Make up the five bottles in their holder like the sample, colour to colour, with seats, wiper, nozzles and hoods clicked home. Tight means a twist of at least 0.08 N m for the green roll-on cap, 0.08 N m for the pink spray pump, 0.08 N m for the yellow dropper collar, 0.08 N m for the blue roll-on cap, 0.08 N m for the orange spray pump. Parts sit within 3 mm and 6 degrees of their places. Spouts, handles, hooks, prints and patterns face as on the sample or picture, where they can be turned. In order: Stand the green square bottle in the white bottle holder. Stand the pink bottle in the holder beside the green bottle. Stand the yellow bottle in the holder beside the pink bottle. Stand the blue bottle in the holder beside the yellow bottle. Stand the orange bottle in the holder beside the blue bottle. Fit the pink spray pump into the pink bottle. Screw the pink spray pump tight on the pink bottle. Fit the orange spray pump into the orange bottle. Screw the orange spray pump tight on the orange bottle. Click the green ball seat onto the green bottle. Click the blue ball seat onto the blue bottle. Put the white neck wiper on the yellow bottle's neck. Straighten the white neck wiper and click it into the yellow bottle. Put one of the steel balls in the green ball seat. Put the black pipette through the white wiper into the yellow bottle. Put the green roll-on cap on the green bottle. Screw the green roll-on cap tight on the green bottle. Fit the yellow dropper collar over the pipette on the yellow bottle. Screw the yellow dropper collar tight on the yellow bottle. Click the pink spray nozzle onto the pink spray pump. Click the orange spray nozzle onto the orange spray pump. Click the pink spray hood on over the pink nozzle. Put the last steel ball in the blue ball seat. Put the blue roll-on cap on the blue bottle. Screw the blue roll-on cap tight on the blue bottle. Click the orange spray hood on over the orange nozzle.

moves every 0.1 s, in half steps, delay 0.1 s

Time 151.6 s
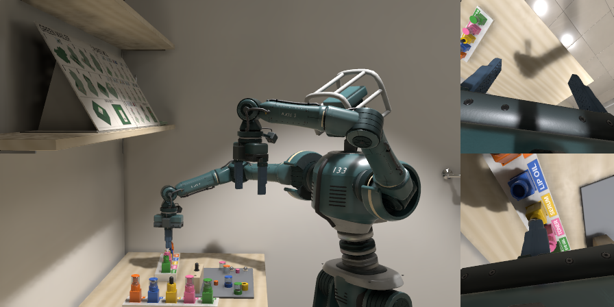C504 R440631778499600498599501485000e511556792 L515550610500600500547500412110e586507590

R497502501498500499500
hold
hold
hold
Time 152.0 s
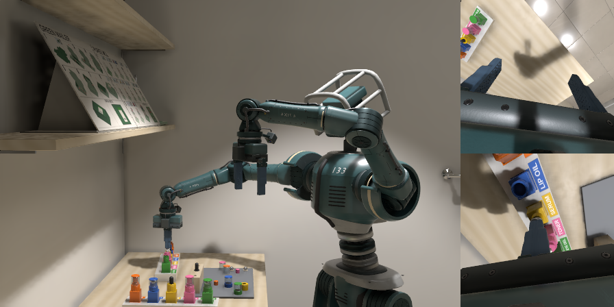C504 R439631778499600498599500485000e511556792 L515550610500600500547500412110e586507590

hold
R500500500
R500496500503500499534
R500490500
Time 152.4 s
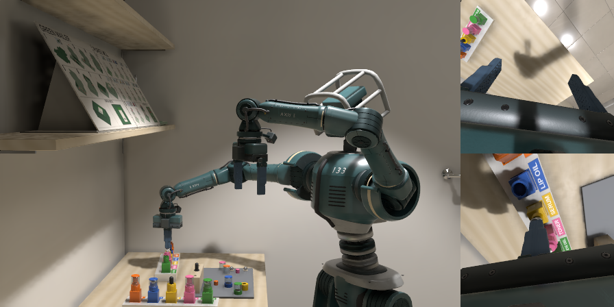C504 R439631778499600498599500485000e511556792 L515550610500600500547500412110e586507590

R501484498
R501482498
R501484498
R502490501
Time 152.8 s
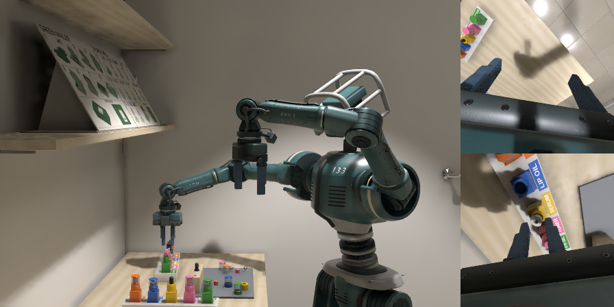C504 R439628778500600499599500485030e511555792 L515550610500600500547500412110e586507590

hold
hold
hold
R500500500498476499500
R500498500496452499500
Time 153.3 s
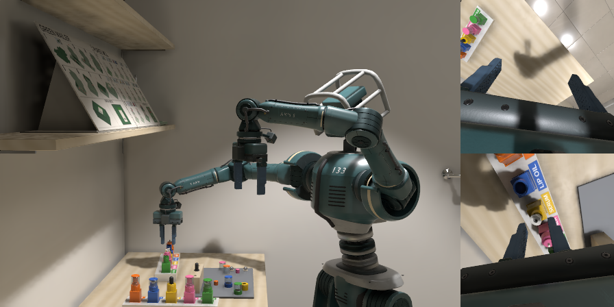C504 R440627778500600499599500485034e512555793 L515550610500600500547500412110e586507590

R498498499494442498500
R498500499494442500500
R498502499494442498500
R497502501493442497500
